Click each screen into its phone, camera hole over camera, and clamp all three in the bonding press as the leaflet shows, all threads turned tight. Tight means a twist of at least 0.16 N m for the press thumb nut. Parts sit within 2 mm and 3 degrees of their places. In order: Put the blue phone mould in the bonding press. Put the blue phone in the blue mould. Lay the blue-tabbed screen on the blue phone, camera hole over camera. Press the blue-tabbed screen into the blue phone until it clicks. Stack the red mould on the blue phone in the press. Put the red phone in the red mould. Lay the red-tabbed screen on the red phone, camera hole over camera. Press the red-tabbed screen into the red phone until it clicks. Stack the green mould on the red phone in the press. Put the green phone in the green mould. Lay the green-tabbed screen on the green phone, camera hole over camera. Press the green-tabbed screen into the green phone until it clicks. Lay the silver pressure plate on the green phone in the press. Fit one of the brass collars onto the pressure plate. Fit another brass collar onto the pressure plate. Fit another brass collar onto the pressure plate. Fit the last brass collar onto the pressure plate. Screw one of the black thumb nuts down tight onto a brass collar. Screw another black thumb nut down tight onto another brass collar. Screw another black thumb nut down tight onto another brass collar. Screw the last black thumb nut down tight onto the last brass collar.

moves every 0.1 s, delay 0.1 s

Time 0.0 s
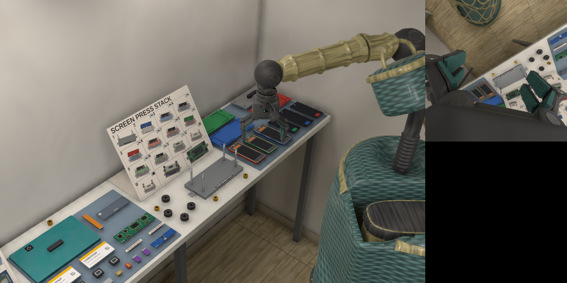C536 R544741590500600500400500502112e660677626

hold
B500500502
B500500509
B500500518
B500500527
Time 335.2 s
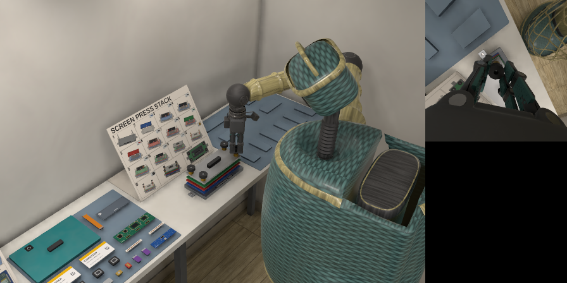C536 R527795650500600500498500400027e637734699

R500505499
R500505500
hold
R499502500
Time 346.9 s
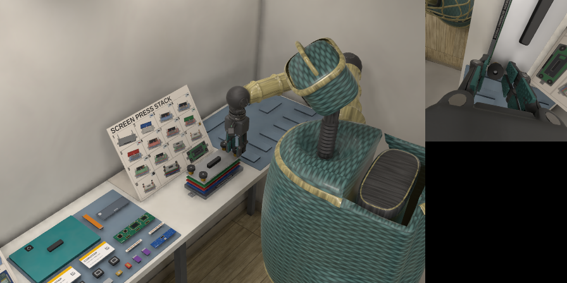C536 R527797649500600500414500551037e637735699

R500500500500450500500
R500499499500450500500
R500499499500449500500e499501500
R500500499500449500500
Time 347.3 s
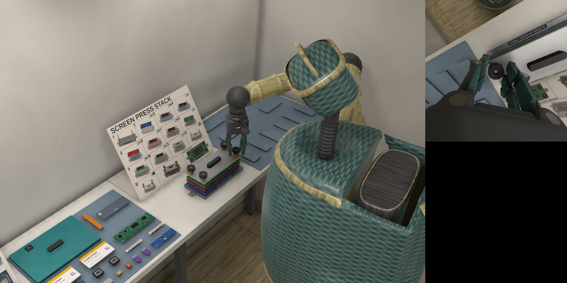C536 R527797650500600500405500469037e637735699

R500500500500450500500
R499499500500450500500
R500499499500450500500e499503500
R500500499500455500500
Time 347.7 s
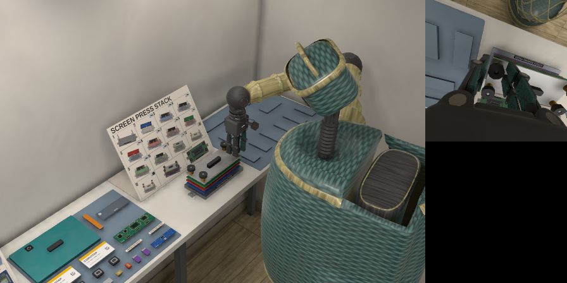C536 R527797650500600500453500412037e637735699

R500501499500464499480
R500500500500477500500
R499499500500490500500
R500499500
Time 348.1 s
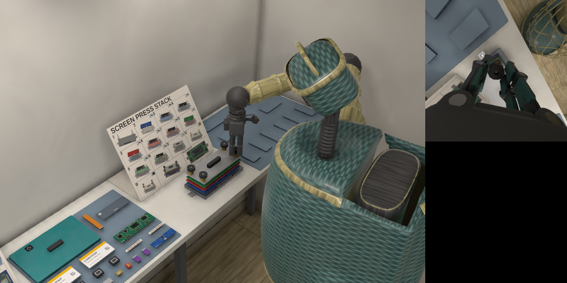C536 R527797649500600500496500400027e637735699

hold
hold
R500499500500513500500
R500499500500526500500
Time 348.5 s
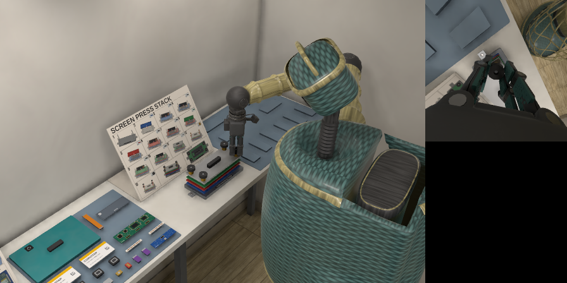C536 R527797649500600500496500400027e637735699

R500499500500538500500
R500499500500546500500
R500499500501550500500e499503500
R500499499501551500500
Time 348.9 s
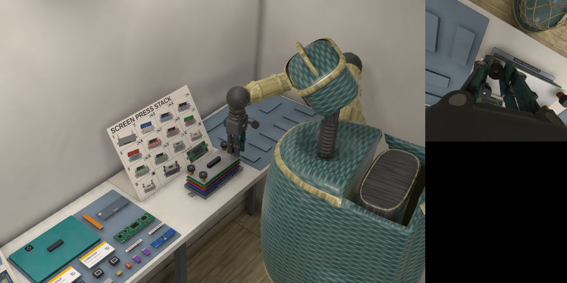C536 R527797650500600500440500420027e637735699

R500499499500550500500
R499499499501550500500
R499499499501551500500
R499499499500551500500
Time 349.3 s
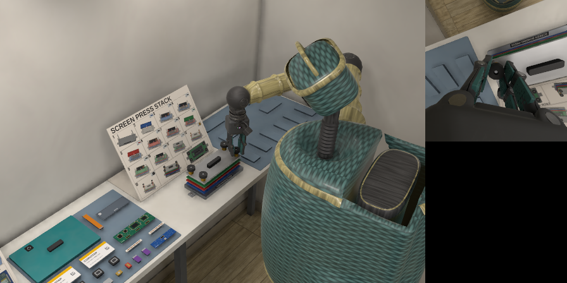C536 R527797650500600500401500484027e637735699

R499499499500550500500e499502500
R499499499500550500500
R499499499500550500500
R499499499501551500500
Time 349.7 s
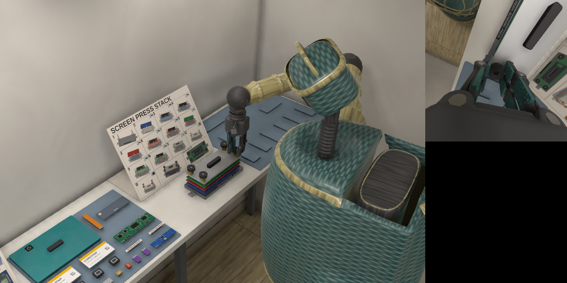C536 R527797650500600500417500556027e637735699

R499499499500551500500
R499499499500550500500e499502500
R498499499501550500500
R498499499500551500500
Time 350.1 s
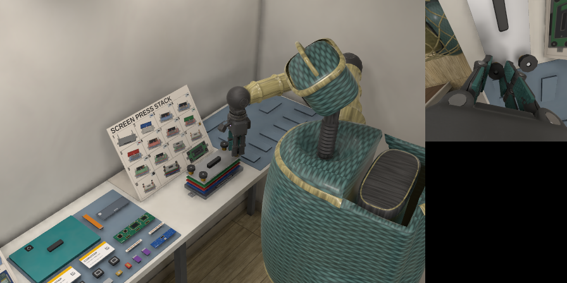C536 R527797650500600500479500598027e637735699

R498499500501551500500
R498498500501550500500
R498498500501550500500e501502501
R498498500501551500500
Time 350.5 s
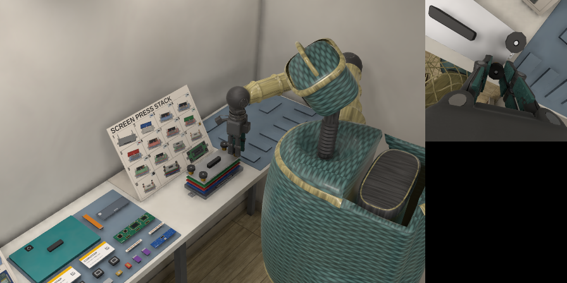C536 R527797649500600499552500585027e637734699

R498498500501551500500
R498498500501550500500
R498498500502550500500
R499498500502551499500e497500501
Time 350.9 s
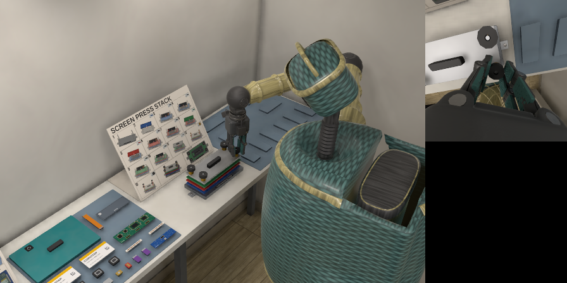C536 R527797649500600499599500516027e638735699

R499498500501550499500
R499498500501543500500
R499498500501533499510
R499499500501511499500
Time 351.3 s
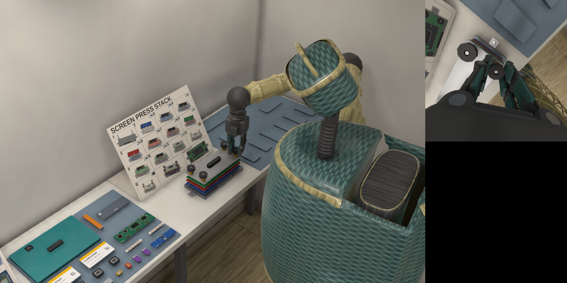C536 R527797649500600500589500454029e637735699

R499499500500486500500
R500500499500466500500e499503500
R500500499500455500500
R500500500500450500500
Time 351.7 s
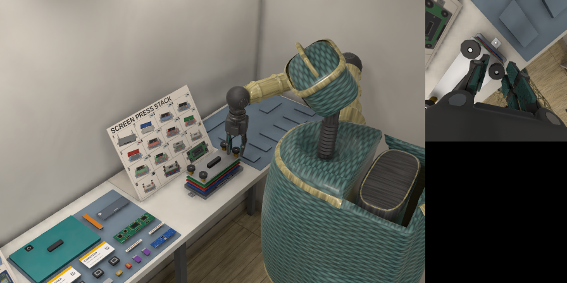C536 R527797649500600500599500485037e637735699

R500500500500450500500
R500499499500450500500e499502500
R500499499500450500500
R500500500499449500500
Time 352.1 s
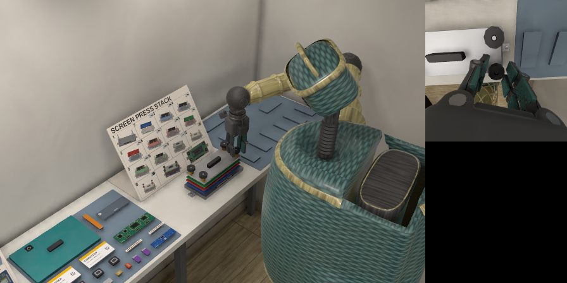C536 R527797649500600500582500557037e637735699

R500500500499449500500
R500500499500450500500
R500499499500450500500e499501500
R499499499500450500500
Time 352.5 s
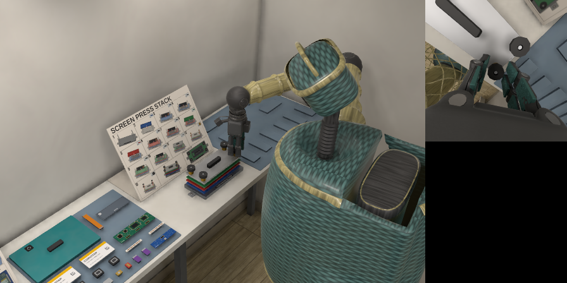C536 R527797649500600500511500599037e637735699

R500500500500449500500
R500500500500449500500
R500499499499450500500e501502500
R500499499499450500500
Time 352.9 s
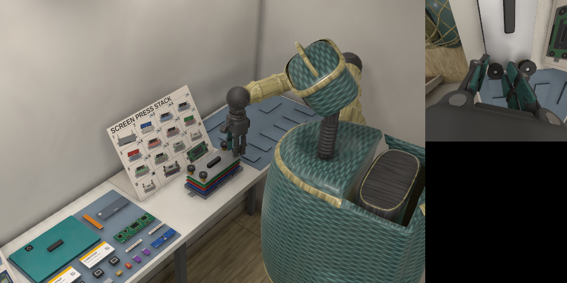C536 R527797650500600500447500585037e637734699

R500500500500450500500
R499500500500450500500
R499500499500449500500e498501500
R500500499500449500500
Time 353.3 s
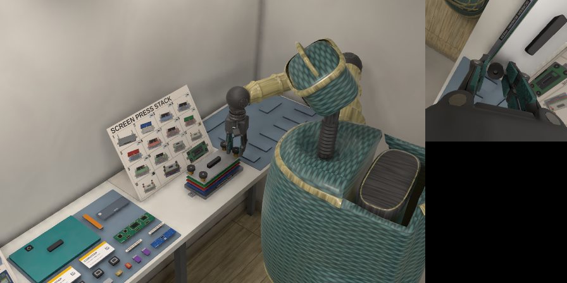C536 R527797650500600500401500515037e637735699

R500500499500450500500
R500499500500450500500
R500499499500449500500e500502500
R500500499499450500500
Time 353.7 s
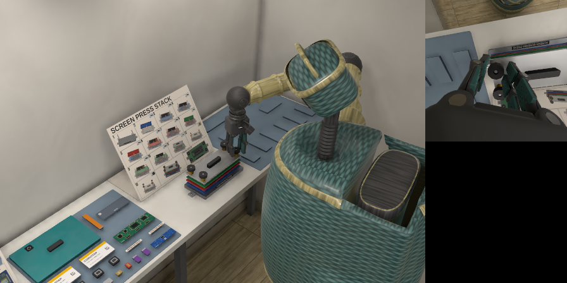C536 R527797650500600500413500451037e637734699

R500500500499450499500
R500500500500450500500
R499499499500455500500
R500499499500464500480e498504500
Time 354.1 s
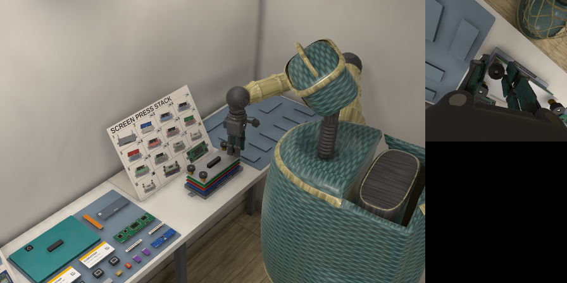C536 R527797650500600500477500403037e637734699

R500500500500477500500
R500501500500490500500
hold
hold
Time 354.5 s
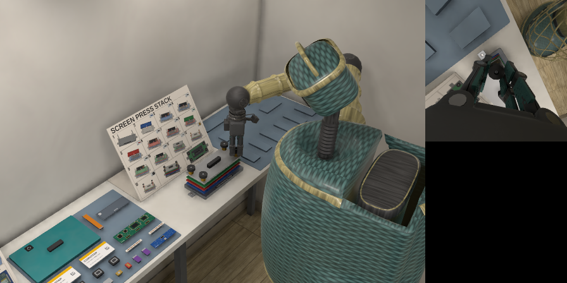C536 R527797650500600500498500400028e637736699

hold
R500500499500513500500
R500500499501526500500
R499500499501538500500
R499500499501546500500
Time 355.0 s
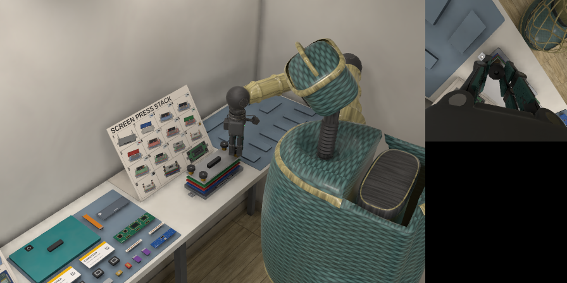C536 R527797650500600500479500402028e637735699

R499499499501550500500
R499499499501550500500
R499499499501551499500e497502501
R499499499501551499500
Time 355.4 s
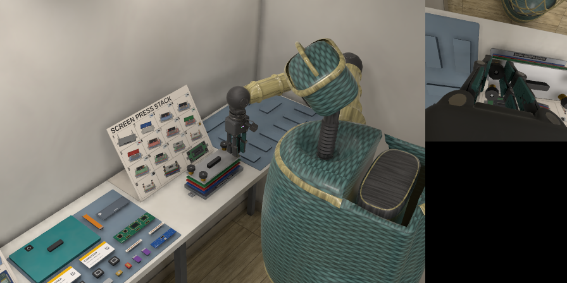C536 R527797650500600500415499448028e637735699

R499499499501551499500
R499499499501551499500
R499499499501551500500
R499499499500551500500e499503500
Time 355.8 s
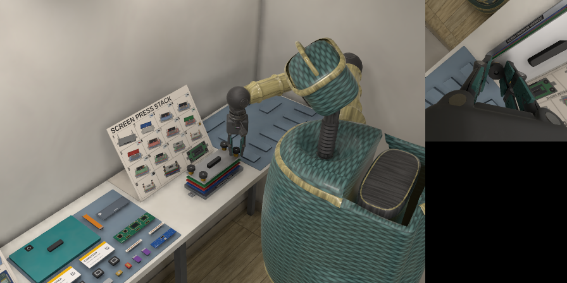C536 R527797650500600500401500512028e637735699

R499499499500551500500
R499499499500550500500
R498499500500550500500
R498499500501551500500
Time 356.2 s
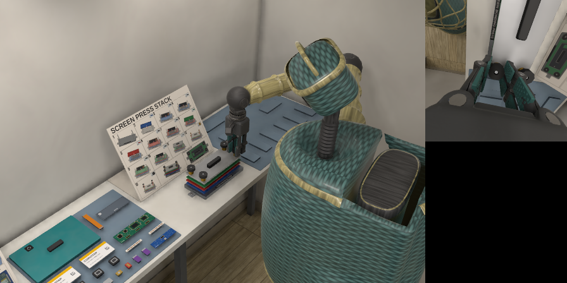C536 R527798649500600500437500577028e637735699

R498499500501551500500
R498499500501551500500e500502501
R499499500501551500500
R499499500501551500500
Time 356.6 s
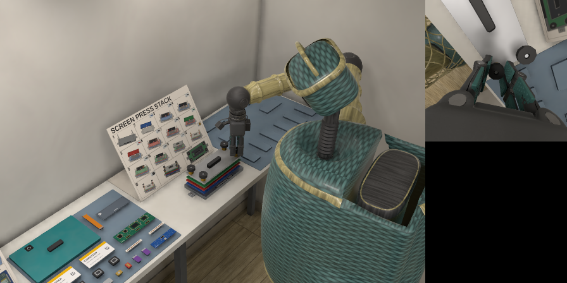C536 R527798649500600500517500599028e637735699

R499499500501550500500
R499499500501550500500
R499499500501551499500e498500501
R499499500501551499500
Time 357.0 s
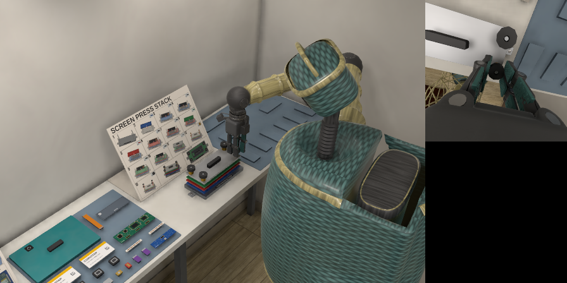C536 R527798649500600500574501567028e638735699

R499499500501551499500
R499499500501550499500e498501501
R499499500501550499500
R499499500501544499500
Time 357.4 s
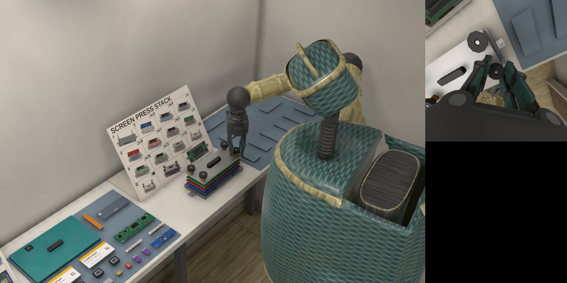C536 R527798649500600499600500497027e638735699

R499499500501533499510
R499499500501510499509
R499499500500485500500
R500500499500466500500
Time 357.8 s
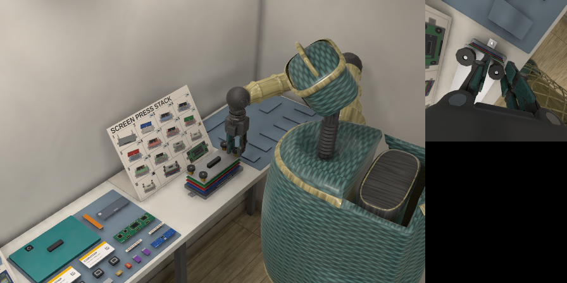C536 R527798650500600500589500454036e637735699

R500500499500455500500e499502500
R500500499500450500500
R500500500500449500500
R500499500500449500500
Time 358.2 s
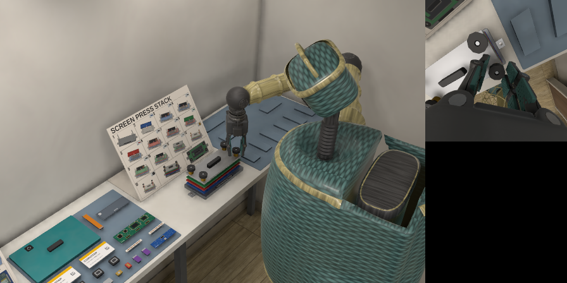C536 R527798650500600500597500523037e637735699

R500500499499449499500e499503501
R500500499499449499500
R500500500500449500500
R500499500500449501500
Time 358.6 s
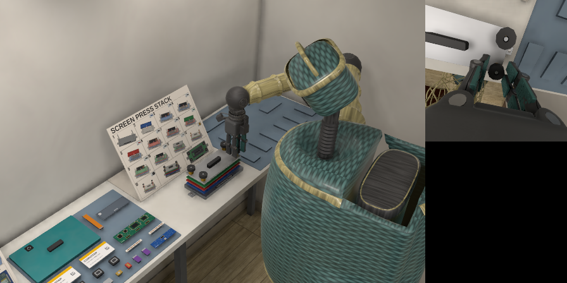C536 R527798649501600500561500579037e637735699

R500499499499449500500
R500500499499449500500e501503500
R499500500500449500500
R500500500500449500500
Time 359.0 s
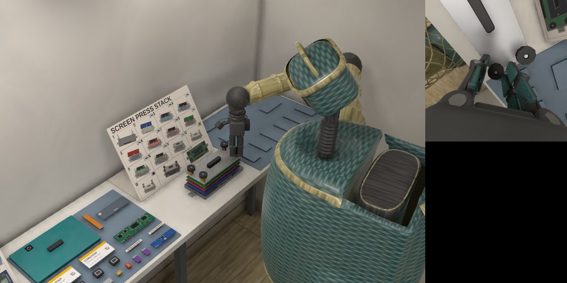C536 R527798650500600500480500598037e637735699

R500499499500449500500
R500500499500449500500
R500500499499449500500
R500499499499449500500e501502500
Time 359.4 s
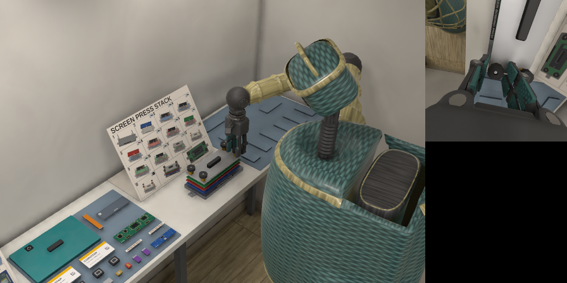C536 R527798650500600500423500564037e637735699

R499499500500449500500
R500500500500449500500
R500500499500449500500
R500500499500449500500e499502500
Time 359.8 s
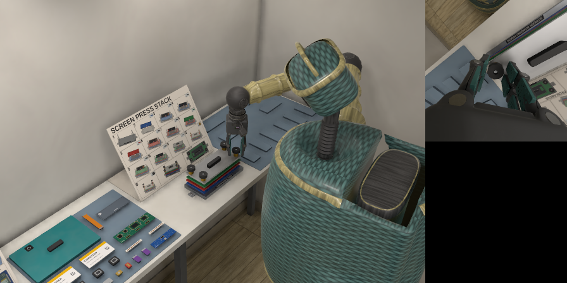C536 R527798650500600500400500492037e637735699

R499499499500449500500
R500500500499449500500
R500500500499455500500
R500500499500464500480
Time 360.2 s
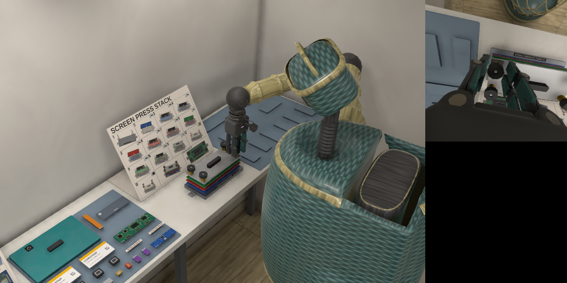C536 R527798650500600500441500419037e637735699

R500499499500478500500
hold
hold
R499499499500500500500
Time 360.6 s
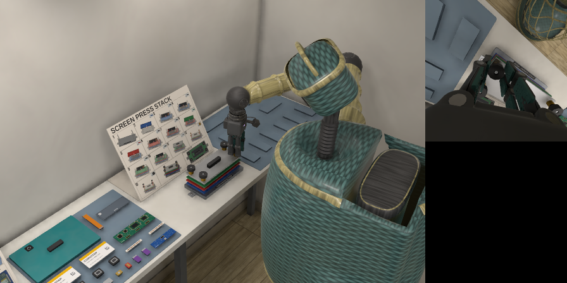C536 R527798650500600500464500407028e637735699

hold
hold
R499499499501512500500
R499499499501525500500e500504501
R499499499500538500500
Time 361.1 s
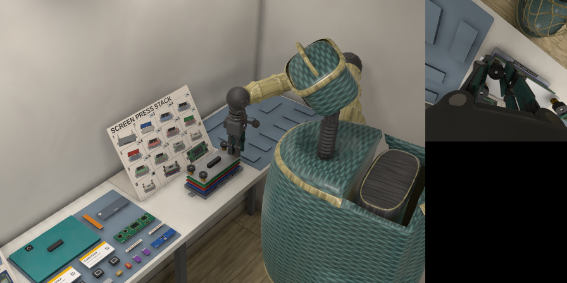C536 R527798650500600500454500411028e637734699

R499499499501547500500
R499499499501551500500
R499499499501552500500
R499499499501553499500
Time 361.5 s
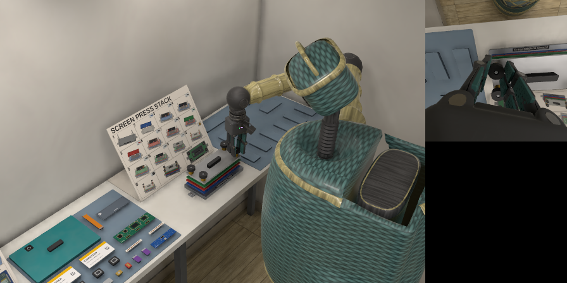C536 R527798650500600500408500461028e637735699

R499499499501553499500e497502501
R499499499501552500500
R499499499500552500500
R499499499500553500500
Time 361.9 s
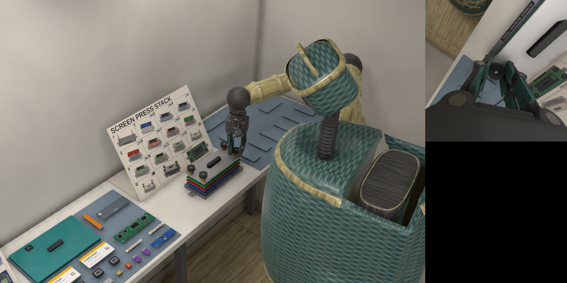C536 R527798650500600500411500546028e637735699

R499499499501553500500
R498499499501552500500e498502501
R498499500500552500500
R498499500500552500500
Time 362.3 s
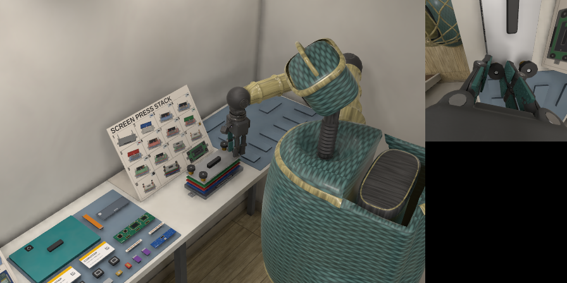C536 R527798649500600500461500592028e637735699

R498499500501552500500
R498499500501552500500
R498499500501553500500e497500500
R499499500501553499500
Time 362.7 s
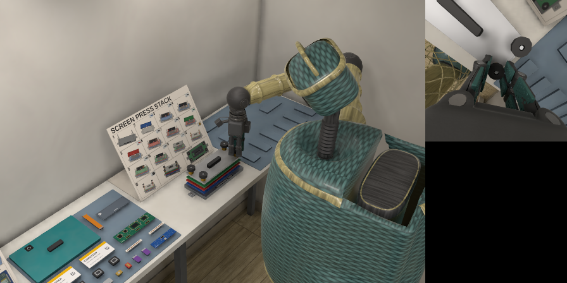C536 R527798649500600500546500589028e637735699

R499499500501552499500
R499499500501552499500e498500501
R499498500501551499500
R499498500501543499500
